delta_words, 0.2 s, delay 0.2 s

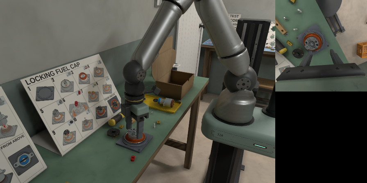R -10 450 664, -1 100 0, 55 0 -84, 61. Base. Camera 1327, 0 40 91, 100 -1 0

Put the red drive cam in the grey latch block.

R left 3 down 19 near 46 cw 28 close 25 B500500500
